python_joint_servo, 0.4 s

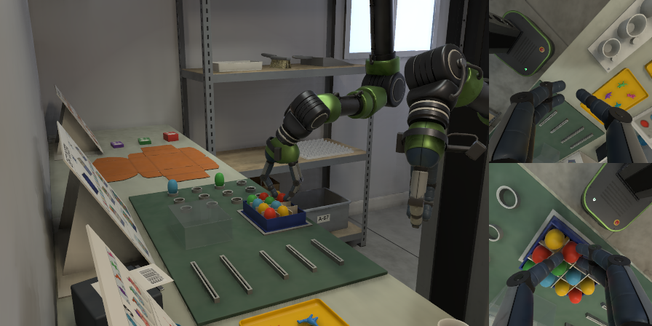R joints -20 -18 111 -37 -77 -111, 380 -179 866, 0 0 -100, -70 71 0, 18, tips 0 -19 145, 12 16 147, -12 16 147. L joints 6 -19 131 -21 -78 -148, 378 290 981, 0 0 -100, 77 64 0, 16, tips 0 17 146, 12 -16 146, -12 -16 146. Torso joints 736. Base. Camera 905 803 1266, -38 -88 -27, -92 40 -2
right.servo_j([-0.357, -0.308, 1.929, -0.649, -1.343, -1.936])
right.gripper.move(0.018)
right.move_thumb(0.000, -0.019, 0.145)
right.move_index(0.012, 0.016, 0.147)
right.move_middle(-0.012, 0.016, 0.147)
left.servo_j([0.102, -0.334, 2.289, -0.372, -1.362, -2.581])
left.gripper.move(0.016)
left.move_thumb(0.000, 0.017, 0.146)
left.move_index(0.012, -0.016, 0.146)
left.move_middle(-0.012, -0.016, 0.146)
torso.move(0.736)
base.move(0.000, 0.000, 0.000)

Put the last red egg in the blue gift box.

right.servo_j([-0.272, -0.306, 2.007, -0.626, -1.378, -2.023])
right.gripper.move(0.032)
right.move_thumb(0.000, -0.025, 0.145)
right.move_index(0.012, 0.024, 0.147)
right.move_middle(-0.012, 0.025, 0.147)
left.gripper.move(0.015)
